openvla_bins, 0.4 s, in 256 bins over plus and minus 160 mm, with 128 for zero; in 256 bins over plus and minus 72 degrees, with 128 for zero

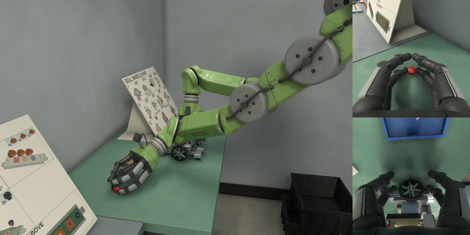R 47 92 1112, -7 100 3, 96 8 -27, 70, tips 19 -43 147, 18 43 147, -18 42 146, -18 -42 146. L -172 190 806, -67 58 -45, -67 -22 71, 0, tips 18 8 147, 18 -7 147, -18 -14 148, -18 17 148. Base. Camera 1245, -1 -96 -29

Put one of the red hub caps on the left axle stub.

131 120 135 128 128 128 142 128 128 128 128 128 128 128 128 128 128 128 128 131 117 127 131 128 127 0 128 122 124 128 138 122 128 142 122 128 114 123 128 128 128
